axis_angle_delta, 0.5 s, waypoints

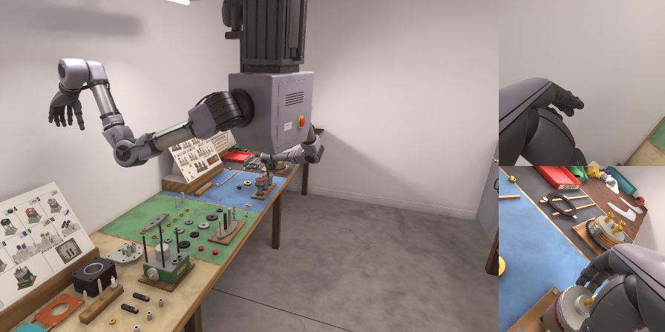R 385 -574 910, -1 0 -100, 49 -87 -1, 55, tips 14 12 124, 24 82 125, 5 82 125, -11 41 62, -27 38 56. L 592 425 1370, 0 0 -100, -100 0 0, 96, tips 15 12 123, 26 -105 124, 5 -106 125, -16 -106 122, -40 -102 103. Base. Camera -589 918 1618, 56 -75 -35, -80 -60 0

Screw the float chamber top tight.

right rotation: 0.01 -0.01 1.00 53.1; gripper: 5.4; thumb: 0.0 0.2 0.0; index: 0.0 0.0 0.0; middle: 0.0 0.0 0.0; ring: 0.0 -0.1 0.2; little: 0.0 0.0 0.2
left position: 0.0 0.0 -0.1; rotation: 0.75 -0.61 0.27 0.1
base: 0.0 0.0 0.0
